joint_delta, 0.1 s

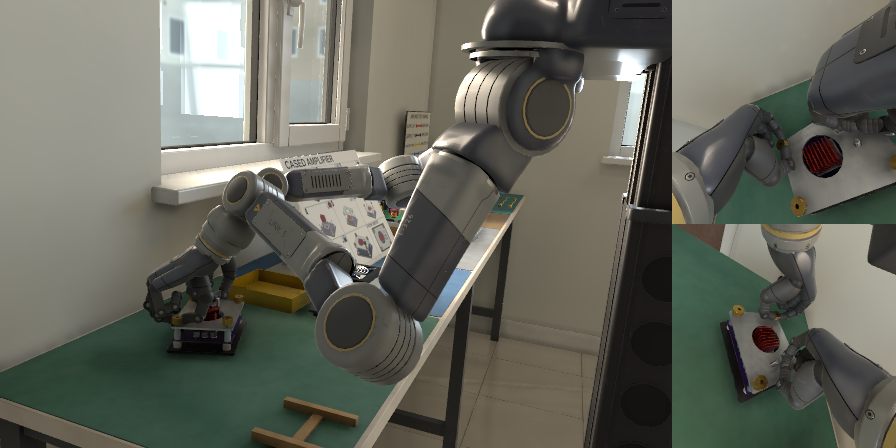R joints 3 60 -71 55 75 -47 -29, 555 126 37, 3 10 -99, 35 93 11, 0, tips 18 41 103, 21 50 105, 7 45 63, -10 43 56, -22 42 51. L joints 46 36 -70 95 5 -83 52, 536 230 41, 0 0 -100, -91 -42 0, 1, tips 19 -35 106, 18 -57 108, 6 -44 68, -10 -41 60, -21 -40 55. Torso joints 537. Base. Camera 5 882 386, 38 -90 -21, -92 -40 5

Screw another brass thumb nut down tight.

R495492495486498504491500t501505500i500495499m500500500r500500501l500500501 L501501502498503500498499t501483490i504518488m500500497r500499497l500500499 T499 B500500500
